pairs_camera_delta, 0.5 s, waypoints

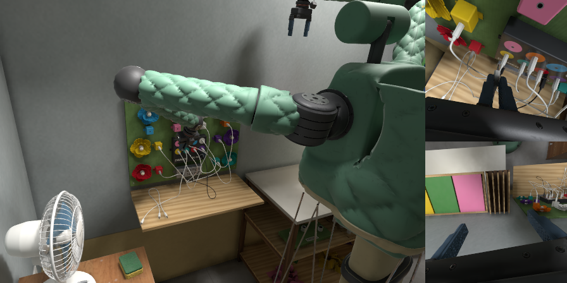R 445 -561 1474, -5 92 38, -83 17 -53, 110. L -162 33 1505, -35 62 70, 80 -19 57, 11. Base. Camera 906, 5 -92 -38

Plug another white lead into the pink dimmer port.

R: position x=-2 y=-1 z=-1 | L: position x=-8 y=-13 z=+23 rotation rx=+5.7 ry=+10.2 rz=+8.3 grip=-10 | base forward=+0 left=+0 turn_left=+0.0
